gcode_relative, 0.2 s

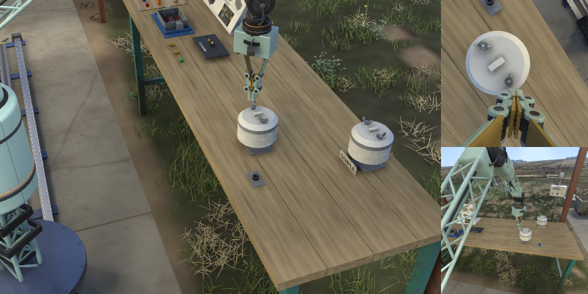R 589 -669 163, -1 1 -100, -15 99 1, 0. Base. Camera -789 -1374 1201, 66 40 -63, 52 -85 1

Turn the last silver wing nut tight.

G91 G1 X-0.4 Y-0.2 Z1.9 A0.0 B0.0 C0.0 S0.2
